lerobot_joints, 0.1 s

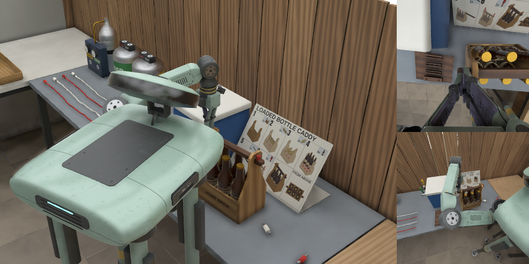R joints -76 111 62 110 59 107 -28, 601 100 302, 1 -1 -100, -26 -96 1, 0. Torso joints 619. Base. Camera -787 -701 1261, 73 44 -53, 52 -85 0
{"j1.pos": -76.3, "j2.pos": 111.2, "j3.pos": 61.6, "j4.pos": 109.5, "j5.pos": 59.0, "j6.pos": 106.7, "j7.pos": -28.2, "grip.pos": 0, "t1.pos": 618.6, "forward.pos": 0.0, "left.pos": 0.0, "turn_left.pos": 0.0}

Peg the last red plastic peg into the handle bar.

{"j1.pos": -76.2, "j2.pos": 111.3, "j3.pos": 61.8, "j4.pos": 109.5, "j5.pos": 58.9, "j6.pos": 106.8, "j7.pos": -28.2, "grip.pos": 0, "t1.pos": 617.9, "forward.pos": 0.0, "left.pos": 0.0, "turn_left.pos": 0.0}
